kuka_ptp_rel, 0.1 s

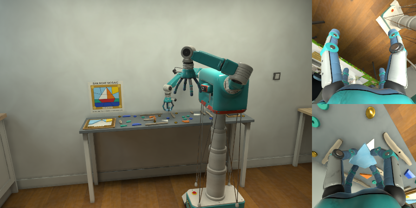R joints 35 89 -62 113 81 -64 34, 333 -463 120, -2 0 -100, 100 1 -2, 45, tips 0 -29 123, 28 0 123, 0 29 123, -28 0 123. L joints 92 92 -62 99 -68 110 -57, 389 428 485, 0 0 -100, 0 -100 0, 126, tips 0 73 123, 73 0 123, 0 -73 123, -73 0 123. Torso joints 550. Base. Camera 722 1596 738, -12 -96 -26, -99 13 -2

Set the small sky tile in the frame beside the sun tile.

R: PTP_REL {A1 1.01, A2 -1.35, A3 -0.10, A4 -1.84, A5 0.26, A6 -0.75, A7 -11.72}
R: GRIP(29.7)
L: PTP_REL {A1 0.00, A2 -0.05, A3 -0.01, A4 -0.05, A5 -0.02, A6 0.00, A7 -0.01}
